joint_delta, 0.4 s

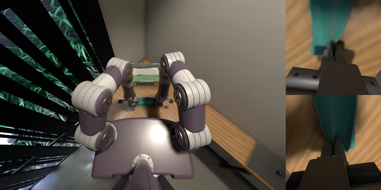R joints -14 45 40 104 0 -19 -77, 352 -118 826, 15 4 -99, 99 1 15, 11. L joints -22 35 57 90 0 -11 -68, 349 74 826, 14 -6 -99, -99 -2 -14, 9. Torso joints 806. Base. Head 0 63. Camera 6 0 1661, 45 0 -89, 0 -100 0

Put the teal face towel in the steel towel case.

R503431482549498539500495 L504413508533496547500491 T505 B500500500
